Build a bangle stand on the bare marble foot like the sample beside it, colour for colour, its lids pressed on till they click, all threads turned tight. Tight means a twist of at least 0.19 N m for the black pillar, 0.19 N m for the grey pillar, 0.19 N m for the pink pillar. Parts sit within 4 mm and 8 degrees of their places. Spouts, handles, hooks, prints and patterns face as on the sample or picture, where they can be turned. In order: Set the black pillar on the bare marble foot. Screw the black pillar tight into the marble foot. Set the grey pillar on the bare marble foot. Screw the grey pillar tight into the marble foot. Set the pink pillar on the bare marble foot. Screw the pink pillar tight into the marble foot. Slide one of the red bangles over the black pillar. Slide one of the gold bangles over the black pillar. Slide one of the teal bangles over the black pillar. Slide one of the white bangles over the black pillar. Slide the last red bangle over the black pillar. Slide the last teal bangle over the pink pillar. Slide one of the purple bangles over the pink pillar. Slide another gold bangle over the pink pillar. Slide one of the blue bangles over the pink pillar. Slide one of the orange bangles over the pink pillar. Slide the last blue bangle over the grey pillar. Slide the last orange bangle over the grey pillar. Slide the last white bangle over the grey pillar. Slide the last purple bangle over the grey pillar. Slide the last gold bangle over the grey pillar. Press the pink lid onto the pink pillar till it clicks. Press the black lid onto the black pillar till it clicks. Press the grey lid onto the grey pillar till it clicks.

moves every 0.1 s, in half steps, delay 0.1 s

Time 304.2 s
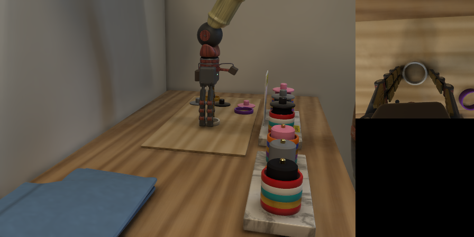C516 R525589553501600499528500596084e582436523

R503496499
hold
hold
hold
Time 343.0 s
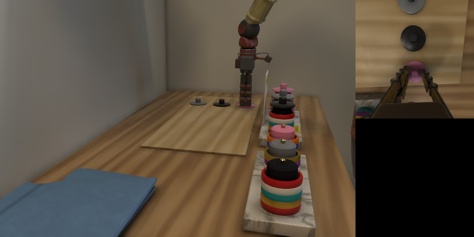C516 R568588612501600500528500596033e608439556

hold
hold
hold
hold
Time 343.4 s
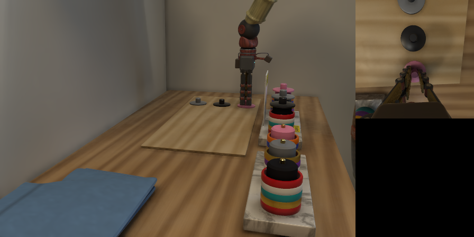C516 R568588612501600500528500596020e608439556

hold
R503488497
R503474497
R500458496
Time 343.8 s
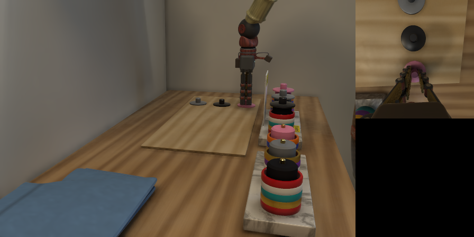C516 R568586612501600500528500596020e608438555

R495446490
R486446475
R473458453
R459470428498500499500
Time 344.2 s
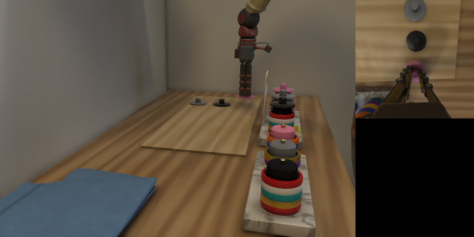C516 R566577609500600500528500596020e610431551

R446474408
R443476394
R446476386
R449476383
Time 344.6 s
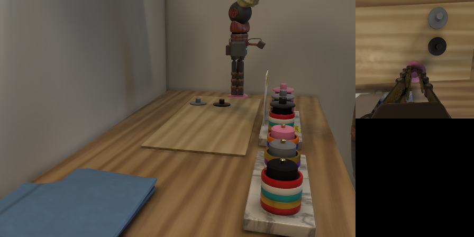C516 R554572589501600500528499596020e605425540

R453476383
R461476381
R466476379
R472476375
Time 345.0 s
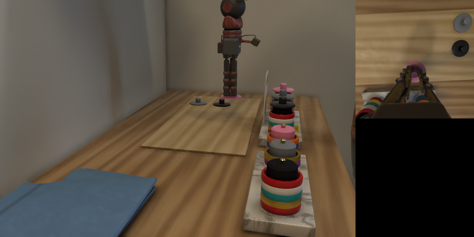C516 R545567564501600500528499596020e600418526

R477476373
R485476374
R491476374
R498476374
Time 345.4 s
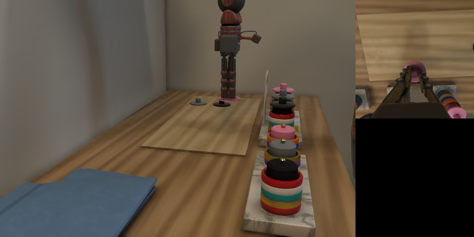C516 R540563537501600501528499596020e600412511

R505476373
R511478373
R519478374
R525478377
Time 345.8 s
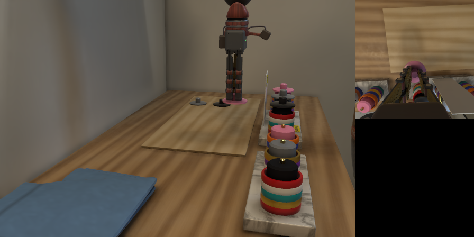C516 R540558510501600501528499596020e602406497

R530476379
R536478381
R542480383
R545488385
